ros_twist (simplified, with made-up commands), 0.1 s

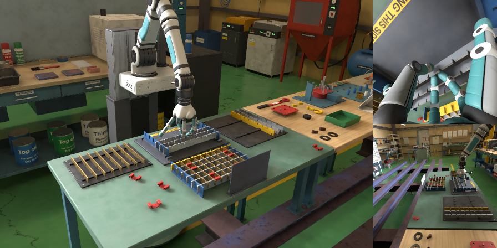R 512 -50 48, 2 1 -100, 100 -2 2, 16, tips 0 -16 147, 105 -34 135, 10 13 147, -9 12 147, -106 -35 135. Base. Camera 1586 -851 703, -73 55 -41, 59 81 3

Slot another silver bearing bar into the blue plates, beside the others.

twist: {linear: {x: 0.002, y: 0.030, z: 0.080}, angular: {x: 0.00, y: 0.00, z: -0.13}}
gripper: {position: 0.016}
thumb: {thumb_x: 0.000, thumb_y: 0.000, thumb_z: 0.000}
index: {index_x: 0.000, index_y: 0.000, index_z: 0.000}
middle: {middle_x: 0.000, middle_y: 0.000, middle_z: 0.000}
ring: {ring_x: 0.000, ring_y: 0.000, ring_z: 0.000}
little: {little_x: -0.011, little_y: 0.000, little_z: -0.005}
cmd_vel: {linear: {x: 0.000, y: 0.000}, angular: {z: 0.00}}
